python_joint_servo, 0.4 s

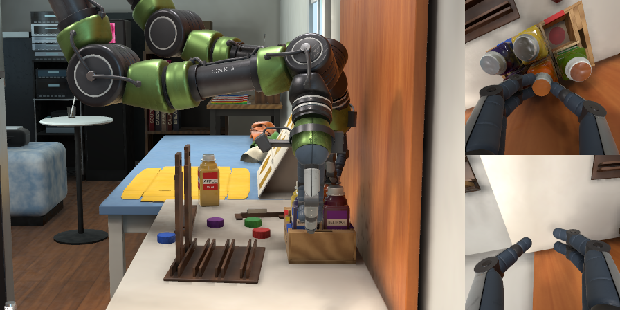R joints 13 19 81 -36 -92 -103, 568 -391 160, 1 7 -100, 7 100 7, 32, tips 0 -25 145, 12 24 147, -12 24 146. L joints -26 38 48 -36 -86 -91, 645 1 153, -5 -6 -100, 49 87 -7, 20, tips 0 19 145, 12 -18 146, -12 -18 146. Torso joints 771. Base. Camera 475 -1487 425, -2 99 -15, 100 2 0
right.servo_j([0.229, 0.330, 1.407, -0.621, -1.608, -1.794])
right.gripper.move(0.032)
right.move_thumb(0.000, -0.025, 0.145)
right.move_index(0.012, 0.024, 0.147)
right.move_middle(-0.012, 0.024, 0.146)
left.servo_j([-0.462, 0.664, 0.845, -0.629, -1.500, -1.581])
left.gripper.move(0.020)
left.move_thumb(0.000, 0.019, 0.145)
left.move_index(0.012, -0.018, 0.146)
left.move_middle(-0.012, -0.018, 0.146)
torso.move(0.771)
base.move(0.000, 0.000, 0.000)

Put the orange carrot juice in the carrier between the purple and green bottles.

right.gripper.move(0.031)
right.move_index(0.012, 0.023, 0.146)
left.servo_j([-0.462, 0.675, 0.796, -0.630, -1.470, -1.558])
left.gripper.move(0.005)
left.move_thumb(0.000, -0.001, 0.137)
left.move_index(0.012, 0.001, 0.138)
left.move_middle(-0.012, 0.000, 0.139)
